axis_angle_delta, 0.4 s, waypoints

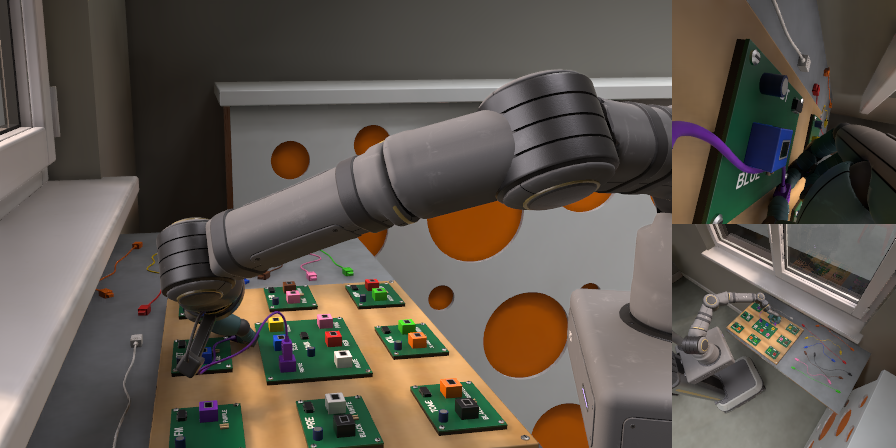R 538 9 820, -40 -61 -68, 83 -55 0, 2, tips 14 30 89, 15 52 91, 5 37 56. Base. Camera 261 772 1133, 21 -95 -22, -98 -21 -1

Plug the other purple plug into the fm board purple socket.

position: 0.0 0.1 2.2; rotation: 0.14 0.99 0.05 0.1; gripper: 0.0; thumb: 0.1 0.6 -0.2; index: 0.2 -0.7 -0.4; middle: 0.0 0.1 -0.3
